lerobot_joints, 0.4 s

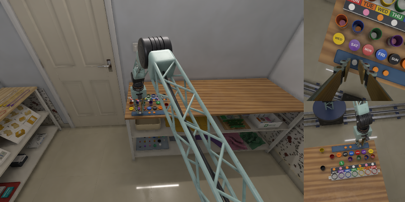R joints -15 66 69 0 45 4, 973 255 42, 0 0 -100, 19 -98 0, 29. Torso joints 208. Camera 66 205 870, 78 -5 -62, -6 -100 0
{"j1.pos": -15.1, "j2.pos": 66.0, "j3.pos": 68.7, "j4.pos": 0.0, "j5.pos": 45.4, "j6.pos": 3.8, "grip.pos": 17, "t1.pos": 208.2}

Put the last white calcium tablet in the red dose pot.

{"j1.pos": -15.1, "j2.pos": 66.9, "j3.pos": 68.5, "j4.pos": 0.1, "j5.pos": 44.7, "j6.pos": 3.8, "grip.pos": 17, "t1.pos": 208.2}
